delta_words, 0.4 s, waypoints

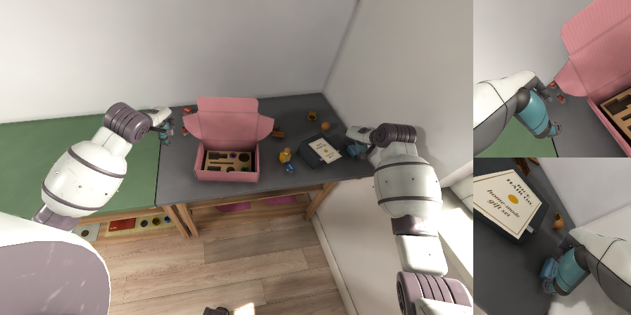R 517 683 571, 33 94 11, -33 0 94, 30, tips 21 22 153, 22 91 155, 9 54 87. L -254 556 540, 1 98 18, -4 18 -98, 33, tips 21 -21 153, 22 -95 155, 9 -54 93. Base. Camera 710, 0 79 61, 100 0 0

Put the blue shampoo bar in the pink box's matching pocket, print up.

R up 6 ccw 1 tipleft 1 close 14t500509499i501491499m500500493 L left 1 close 1t500500500m500500500 B500500500
